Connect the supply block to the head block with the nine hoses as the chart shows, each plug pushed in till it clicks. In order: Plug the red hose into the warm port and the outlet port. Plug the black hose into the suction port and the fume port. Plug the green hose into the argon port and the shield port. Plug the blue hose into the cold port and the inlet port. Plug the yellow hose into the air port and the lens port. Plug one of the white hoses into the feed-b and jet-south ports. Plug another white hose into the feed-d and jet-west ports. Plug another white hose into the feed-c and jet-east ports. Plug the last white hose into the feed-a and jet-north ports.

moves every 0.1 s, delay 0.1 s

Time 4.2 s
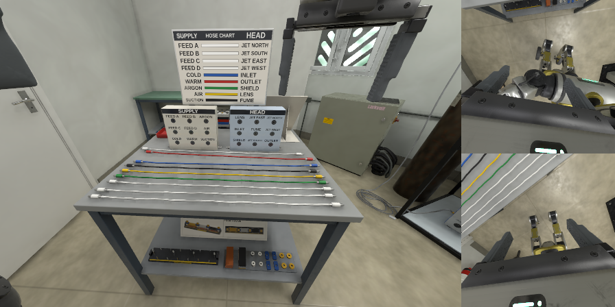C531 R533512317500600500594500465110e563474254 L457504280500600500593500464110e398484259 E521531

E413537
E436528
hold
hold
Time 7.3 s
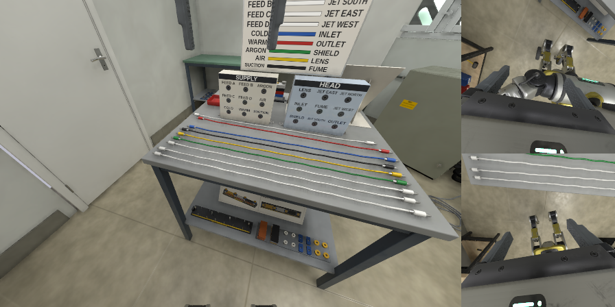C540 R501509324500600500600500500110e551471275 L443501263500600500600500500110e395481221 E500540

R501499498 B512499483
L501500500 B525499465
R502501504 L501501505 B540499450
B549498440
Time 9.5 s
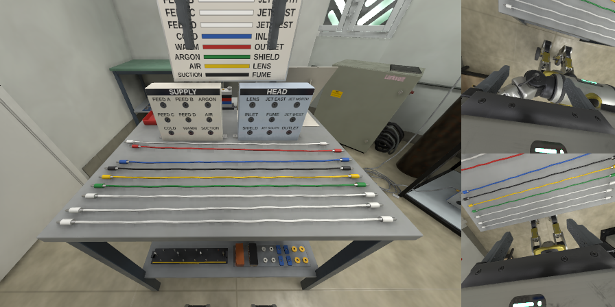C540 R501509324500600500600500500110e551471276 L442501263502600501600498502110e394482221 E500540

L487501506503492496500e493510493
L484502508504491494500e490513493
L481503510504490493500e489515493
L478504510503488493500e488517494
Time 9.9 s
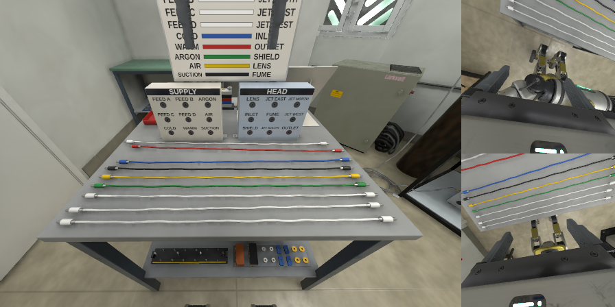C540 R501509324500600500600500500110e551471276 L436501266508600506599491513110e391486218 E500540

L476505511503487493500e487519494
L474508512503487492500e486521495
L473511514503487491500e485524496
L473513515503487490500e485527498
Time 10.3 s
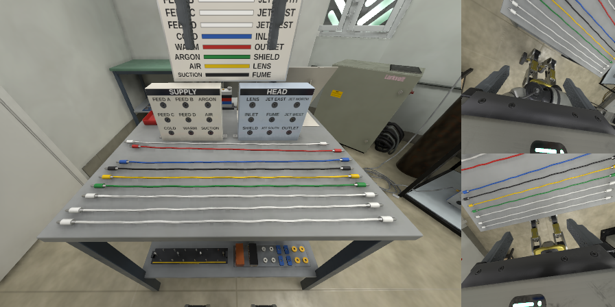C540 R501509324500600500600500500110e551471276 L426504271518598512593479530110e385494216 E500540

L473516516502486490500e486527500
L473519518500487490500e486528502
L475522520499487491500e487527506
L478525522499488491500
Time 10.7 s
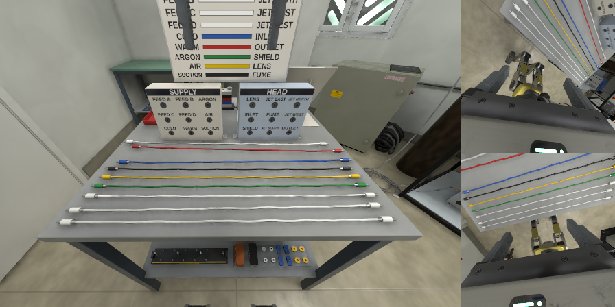C540 R501509324500600500600500500110e551471276 L414511278530594520581465547110e379506216 E500540

L481528523498489492500
L485530526497490492500e489528516
L489531528496492493500e490527520
L494532530496493495500e491527524
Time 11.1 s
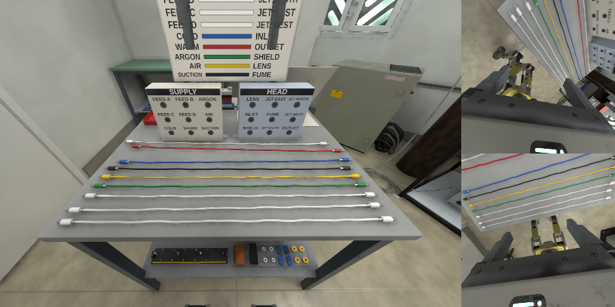C540 R501509324500600500600500500110e551471276 L406522288538590522567457561110e374519221 E500540

L499532530495494497500e493524526
L504532531495495499500e495519529
L507532532495496500500e497515530
L510529532495497502500e499512531
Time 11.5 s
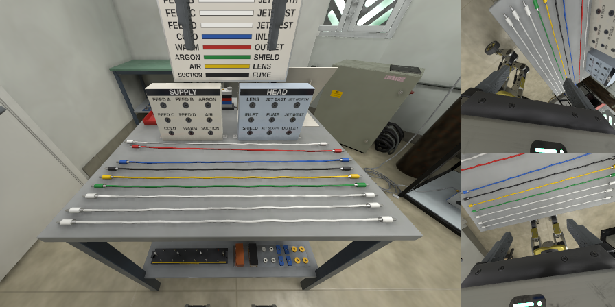C540 R501509324500600500600500500110e551471276 L405536301542589519558458569110e371529232 E500540

L513527531496497504500e501509532
Re501499500 L515526529496498506500e503504532
Re499501500 L516524528497499508500e505499531
L516521528498499510500e507496532
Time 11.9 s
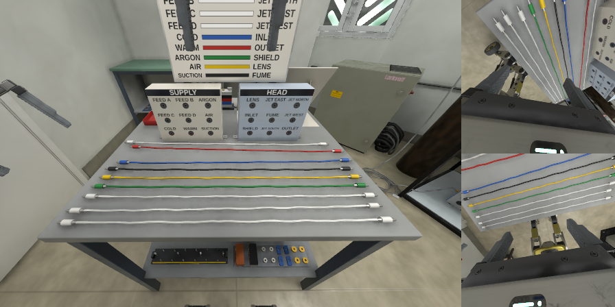C540 R501509324500600500600500500110e551471276 L410549314537592514557465574110e371533246 E500540

L515519526498499511500e508493530
L512516523499498512500e509490528
L510513522500499513500e509488525
L508511520501499513500e510486523
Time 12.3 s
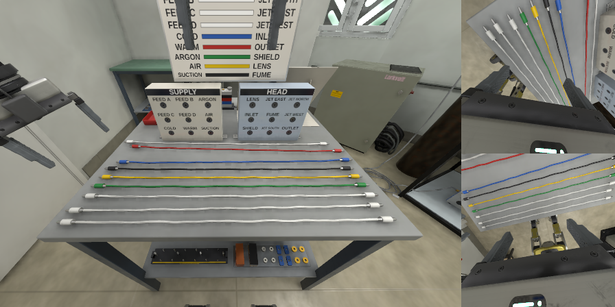C540 R501509324500600500600500500110e551471276 L417556325521597512561477576110e374530259 E500540

L506509518502499513500e509484518
L503506516503499514500e509483515
L501504515503499513500e510484515
L499502514504498512500e509483511
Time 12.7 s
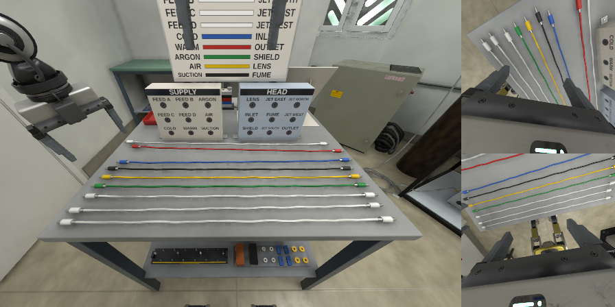C540 R501509324500600500600500500110e551471276 L419560333501599514563488577110e378523268 E500540

L497500513504498512500e509484510
L496498511503499511500e509486509
L495498510503499510500e508487507
L495497509503499509500e507487505
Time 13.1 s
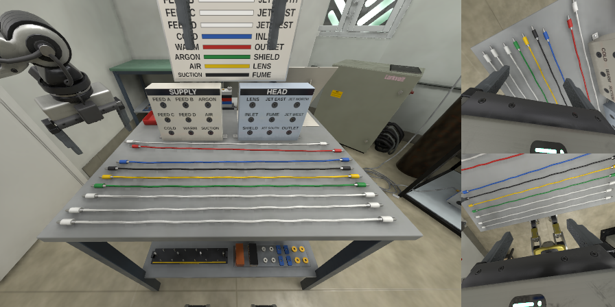C540 R501509324500600500600500500110e551471276 L418560339484597519563495578110e382516272 E500540

L496497506503499507500e506489504
L496498505503499506500e504492502
L496498504502499505500e503495502
Le502496501
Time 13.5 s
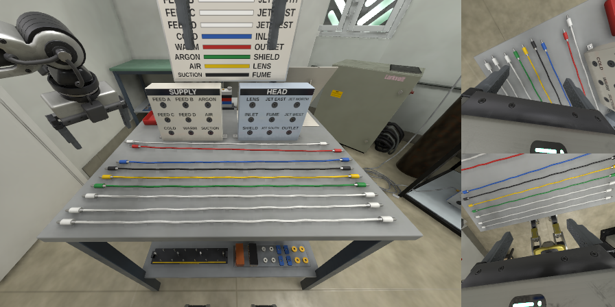C540 R501509324500600500600500500110e551471276 L416559342473593523562499579110e385512274 E500540

L499499501500500501500
hold
hold
hold
hold
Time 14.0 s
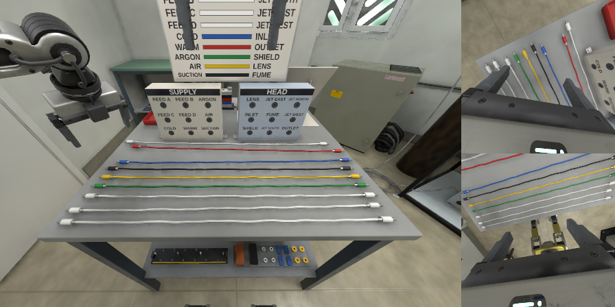C540 R501509324500600500600500500110e551471276 L416559342470593523562500579110e386511274 E500540

hold
L500500499
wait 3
R509506504501504500460 L499502504501499501460
R519514509503508500460e520501502 L497505507501498501460
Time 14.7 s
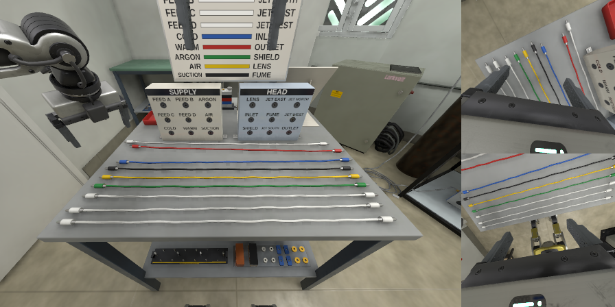C540 R501509324500600500600500500110e551471276 L416559342470593523562500579110e386511274 E500540

R531522515505512500460e534505506 L497508512501496501460
R538527519506515499460e540508508 L496510515501495502460
R542530520506517499467e540510508 L495511516501495502466
R542531520506518498500e535510505 L494511516502495502500
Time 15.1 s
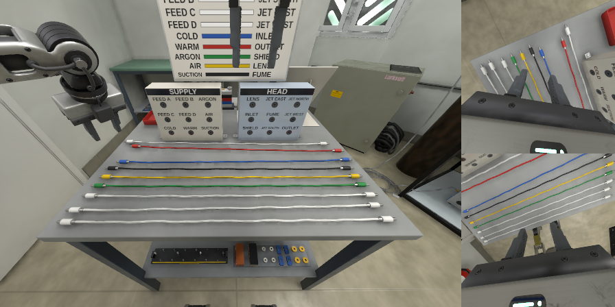C540 R512517330501600507599500484032e564473277 L414562347467592523557500582030e388511278 E500540

R542531520507517498500e532512505 L494512516502495502500
R542530521507517497500e529513505 L495511517501495502500
R543531521506517497500e527516507 L495511517501495502500
R542531520506518497500e525519508 L495511516502495502500
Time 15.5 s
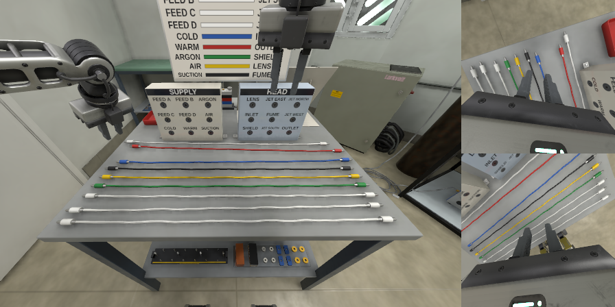C540 R530531339507599515591500459029e578478280 L412567354463590522551500586024e391512283 E500540

R542531520506518496500e523521509 L494512516502495502500
R542531520505517496500e521522510 L494512516501494502500
R542531521505517495500e520525511 L494512516501495502500
R542532520505517495500e517526512 L495513516501495502500
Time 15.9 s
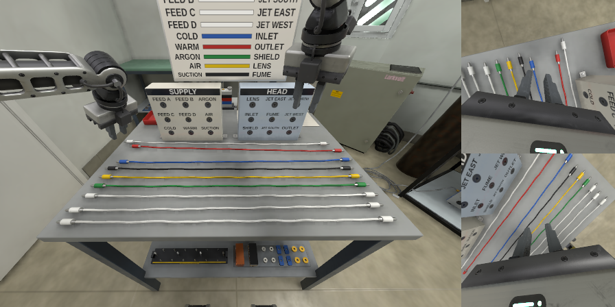C540 R549544348516597520577500437029e588487284 L409572361458589520544500590024e396514288 E500540

R541531520505517495500e515527511 L495512516501495502500
R542531520504517495500e511524511 L495512516501495502500
R542532520504518494500e508526512 L494513516502495503500
R541532520504518494500e504524512 L494513516502494503500
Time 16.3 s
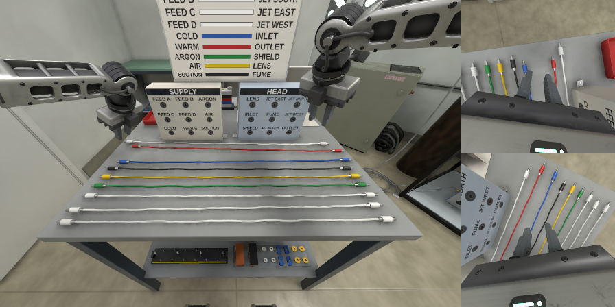C540 R567558356528594521559500419029e595498288 L407577368454587518537500593024e401517294 E500540

R541532520503517494500e501526513 L494514515501494502500
R541532520503517493500e499527513 L494514515501495502500
R540533519503517493500 L494515515501495503500
R539533519502517493500e490528516 L494515515501495503500
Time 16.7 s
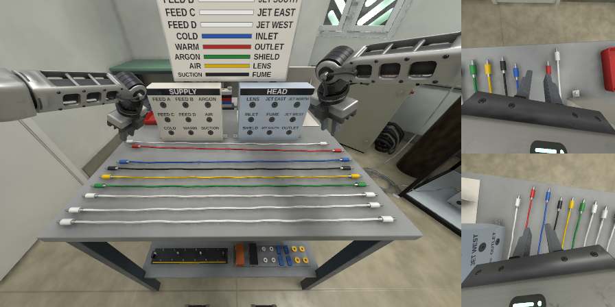C540 R584572365542590516535500406029e596509294 L404583374450585515528500596024e408522299 E500540

R538533519502516494500e487533518 L494516515501494502500
R537534518501516494500 L494516515501494502500
R532531515501515494500 L495516512500495503500
R525527513501512495500 L495516509500496503500
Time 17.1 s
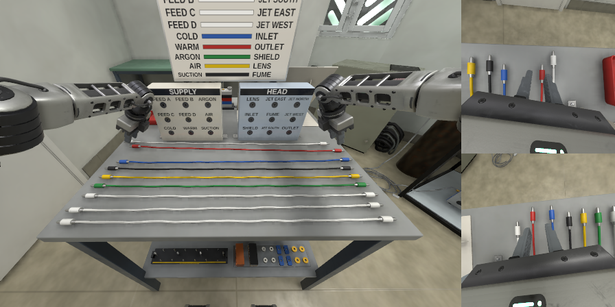C540 R601586373553585505511499401029e590523302 L402590381446583511520500598024e418529305 E500540

R517521509501507497500 L496514506501497501500
R509515505500503498500 L497511504
R503507502 L499506501
R500503501 L500502500500500501500
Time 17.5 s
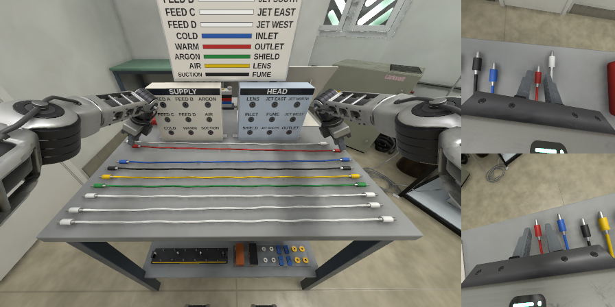C540 R610596376557582498498499400029e580535307 L400596383443582509515500599024e425536308 E500540

L500500500
hold
hold
hold
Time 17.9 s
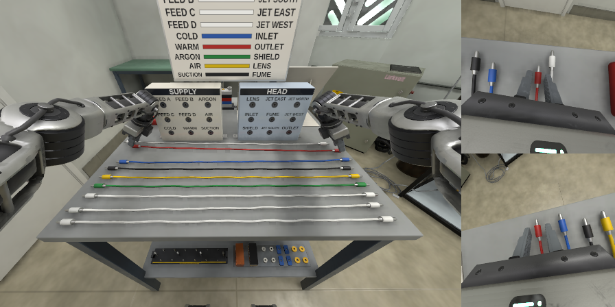C540 R610596376558582499498500400029e580535307 L400596383443581509515500599024e426537308 E500540

R500504502 L500505501500501500500
R501509503500499500500 L499510502500502499500
R501513502500498500500 L499514502
R501512500 L500512501
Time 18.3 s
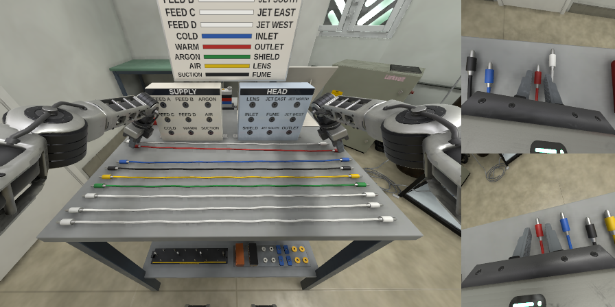C540 R610599377558582499499500400029e578537307 L399599384444582510517500599024e426538308 E500540

R500508500 L501508500
hold
hold
hold
R500500500500500500471 L499500500500500500476
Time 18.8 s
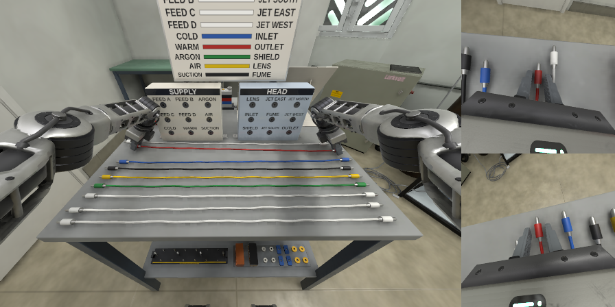C540 R610601377558582500500500400029e578539307 L400602384444582510517500599024e428540308 E500540

hold
L500500500
hold
hold
hold
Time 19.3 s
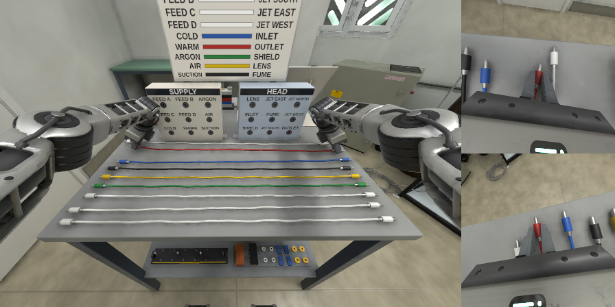C540 R610601377558582500500500400013e578539307 L400602384444582510517500599014e427540308 E500540

R500491495 L500491494
R500482490 L500482487
R500478481 L500478477
R500482474 L500481470
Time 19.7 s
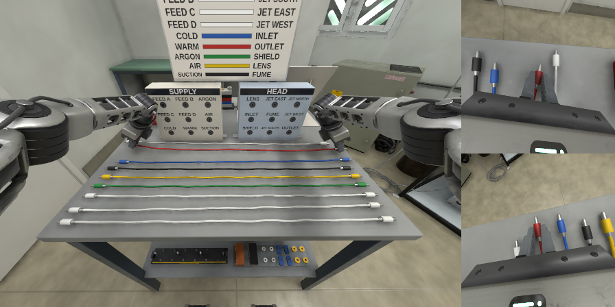C540 R610597375558582500500500400013e583534306 L400597380443582511517499598014e421535307 E500540

R501484468e539480477 L500483464
R501486461 L500486456
R501489455 L500490449
R501492452 L500493446
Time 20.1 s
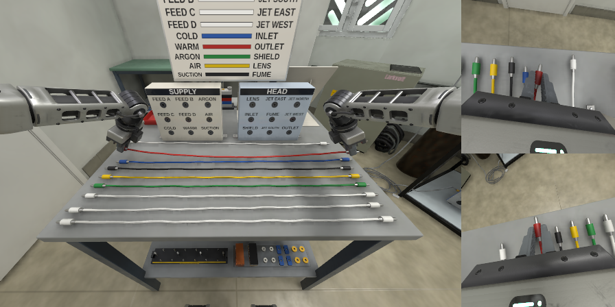C540 R610590360558582501500500400013e599524296 L400590364444582511518499598014e404524297 E500540

R501495451 L500495445
R501497451 L500497446e472493469
R501498450 L499498446e475495469
R500498450 L499498446
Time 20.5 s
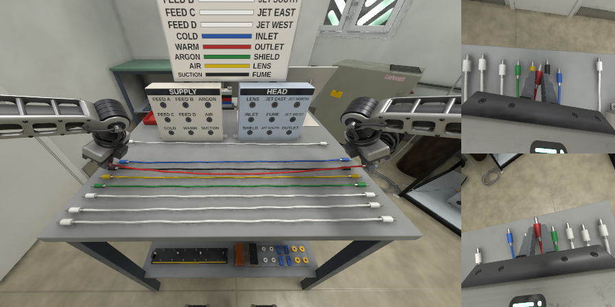C540 R610588339558582501500501400013e613521282 L400588341444582511518499598014e389520284 E500540

R500498450 L500498445
R501496451 L500497446
R501493453 L500493448
R500486458 L501486455
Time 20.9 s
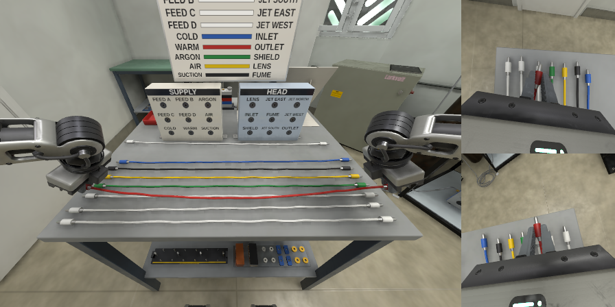C540 R610587318557582501500501400013e623523267 L401587318444582511518499598014e379521269 E500540

R499481473499499500500 L502481470499501501500
R496481503499493500500 L505481501499506501500
R494486528499488500500 L507485528499511501500e508485514
R493491539500484500500e491487519 L509491540499514500500
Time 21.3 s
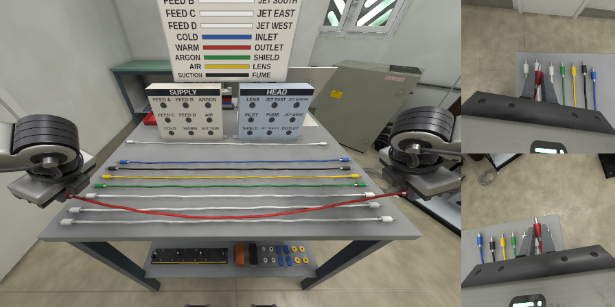C540 R608580312557582504507500400013e627525258 L402580311444582514524499597014e375523260 E500540

R493494539500482500500e492488516 L510494539500515500500
R491495538501481500500e492491515 L511495538501516500500
R489496538501481500500e492492514 L513496538501516500500
R487496538500480500500 L516496538500516500500
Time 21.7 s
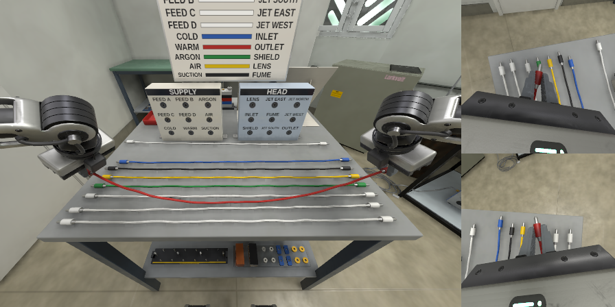C540 R605577329554582519533500405013e623520265 L407577327448582526544500590014e380517268 E500540

R485495537500480500500 L519496537500516499500
R482496535500481501500 L522496536500517499500
R481496534500481501500 L524496534500517500500
R479497533501481500500 L526496533501517500500
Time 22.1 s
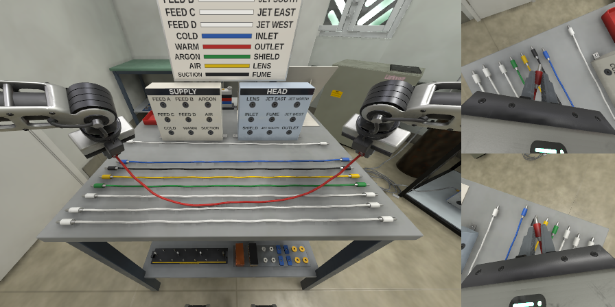C540 R598575344547582533558499419013e619517272 L415575343456582537565500576013e385514276 E500540

R477497532501481500500 L528497532501517500500
R475499530500481500500 L531499531500517500500
R474500529500481500500 L533500530500517500500
R473502528500481501500e488497515 L535502528500517499500e518497517
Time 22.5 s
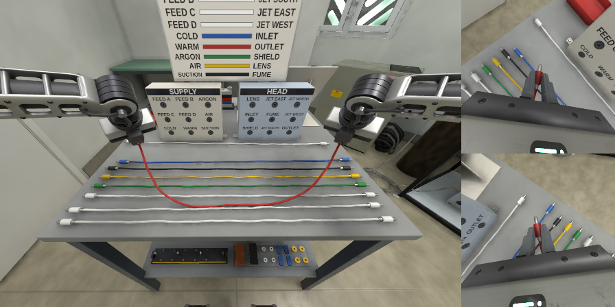C540 R588574358536582545578499438013e615516278 L428574357466582546581501558013e392513284 E500540

R472503527501481501500e487497515 L536503527501518499500
R470505525501481500500 L538505525501518500500
R470508523500481500500 L538507524500518500500
R470510523500481500500 L538510524500518500500
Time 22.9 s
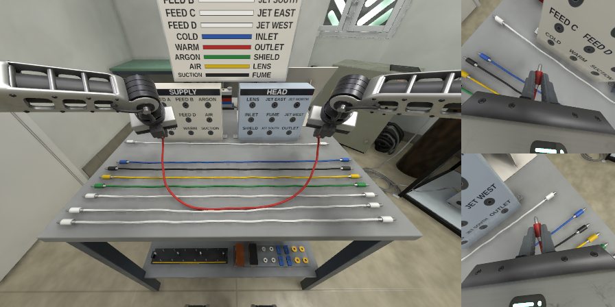C540 R576576369522582553593500462013e609515285 L443576368480582554594500535013e400513292 E500540

R473514524500481500500 L534514524500517499500
R479520524500481501500 L526520524500517499500
R486524523500483501500 L516525523500515500500
R492525521501487500500 L508525522501511500500
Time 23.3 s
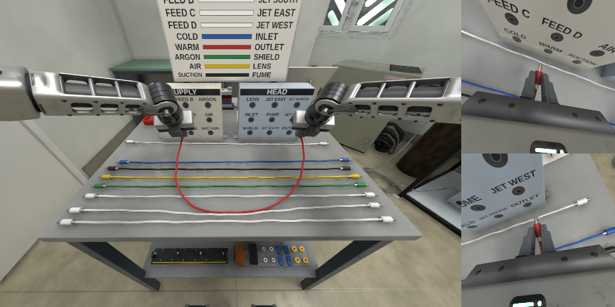C540 R566583379506582556599500489013e604519291 L456583379494582557599500510013e409518299 E500540

R497522520501491500500 L503522520501508500500
R499517516 L501517516
R500511512 L500511511
R500505506500500500500 L500505506
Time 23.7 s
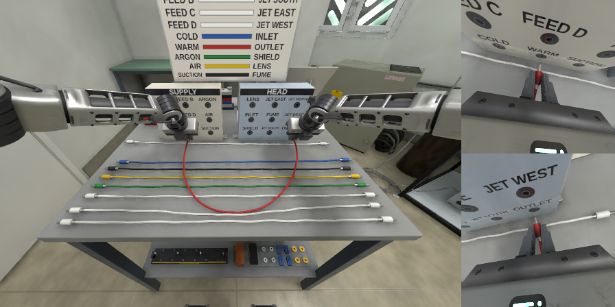C540 R564592387500582557600500500013e600525296 L458592386500582558600500501013e413524302 E500540

hold
hold
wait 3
L499499500
hold
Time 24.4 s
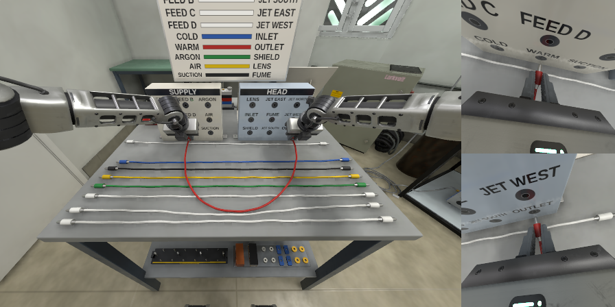C540 R564593388500582557600500500013e598526297 L458593387500582558600500501013e414526303 E500540

hold
R500500502 L500500503
R500499504 L499500506
R499499506500499500500 L500500508
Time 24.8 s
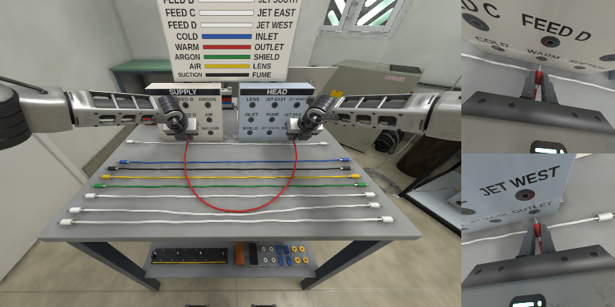C540 R564593388500582557600500500013e598526297 L458593388499582558600500501013e414526303 E500540

R500500509 L500500509
R500500511 L500500511
R500500513 L500500513
R499500515501500500500 L499499515
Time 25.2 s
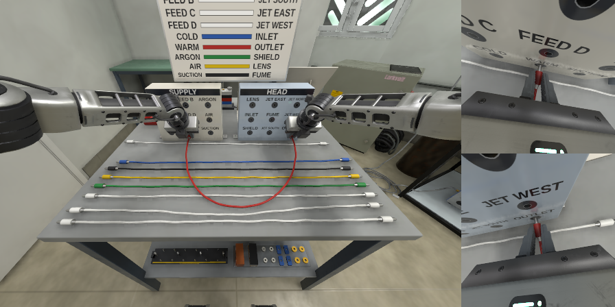C540 R564592392499582557600500501013e596527299 L458593392499582557600500501013e417527305 E500540

R499500517502500500500 L499500516502500500500
R500501514 L499500514
R500501512
hold
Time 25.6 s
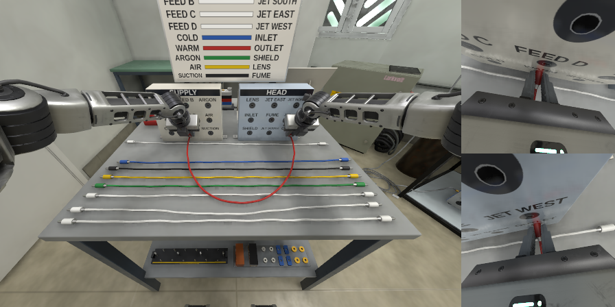C539 R564592395500583556600500501013e593529302 L457593395499582557600500501014e419529307 E500540

hold
R500500503501500500500 L499500503501500500500
R500500498500500500500 L499500498
R500500497 L499500497500500500500
hold
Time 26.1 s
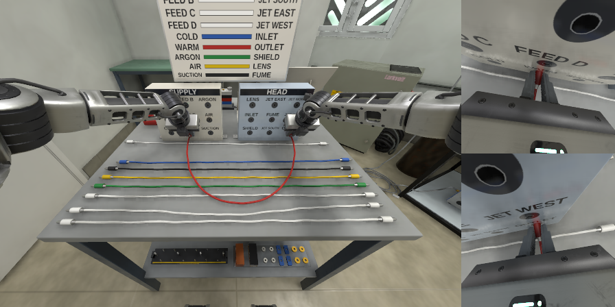C540 R564592394500583556600500501013e594528300 L457593394500582558600500501013e418528305 E500540

hold
R500500498500500500512 L499500498500499500511
hold
hold
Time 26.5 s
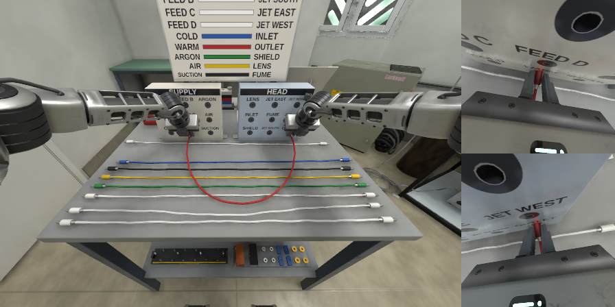C540 R564592394500582557600500501013e594528300 L457593394500582557600500501025e418528305 E500540

hold
hold
hold
R500494491 L499493491
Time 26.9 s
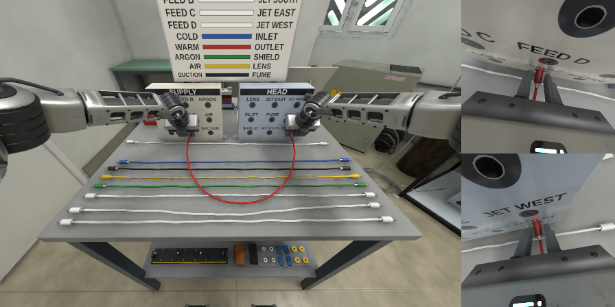C540 R564592394500582557600500501025e594528300 L457593394499582557600500501024e418528305 E500540

R501487482500501500500 L497487482500499500500
R503483477500507500500 L493483477500494500500
R505485476499514500500e508482491 L489485476499487500500e488482491
R506488477500518500500e505482493 L485488477500483500500e491482491
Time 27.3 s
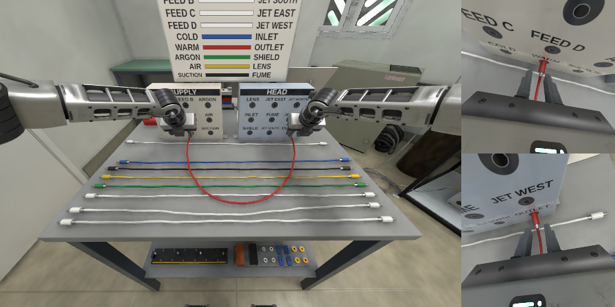C540 R565587386504582556600500494025e599524297 L455587386496582557600500507024e413524303 E500540

R508489477500520500503 L481489477500482500504
R509490478500519500500 L478490477499481500500
R510491479500518500500 L476491479499481500500
R511494480500517500500 L474494480500481500500
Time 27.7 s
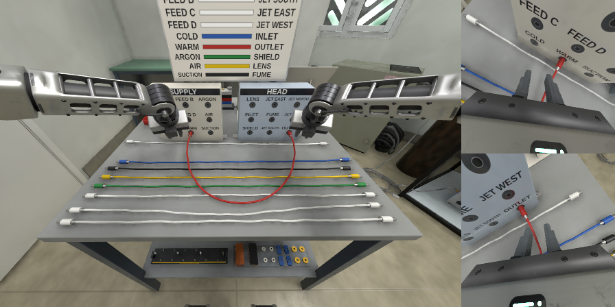C540 R568582377519582554594500467025e601518293 L447582376481582554594500534028e409517299 E500540

R511495481500516500500 L472495481500481500500
R512496482499515500500 L471496481500481500500
R513497482499516500500 L471497482500481500500
R514498483500516500500 L471498483499481501500
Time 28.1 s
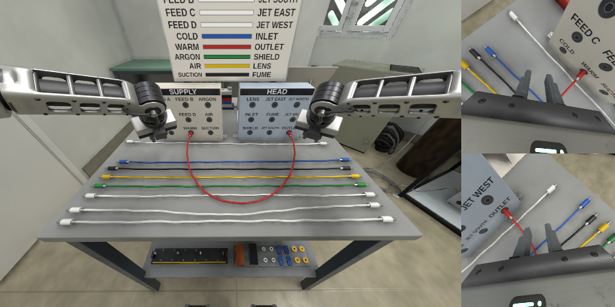C540 R573580368531582547584500445028e603515291 L435580368467582547581499559028e404515295 E500540

R516499484500516500500 L470498484499481501500
R518500484500517500500 L470500484500481500500
R519501485500517499500 L470502485500481500500
R521502486500518499500 L469503486500481500500
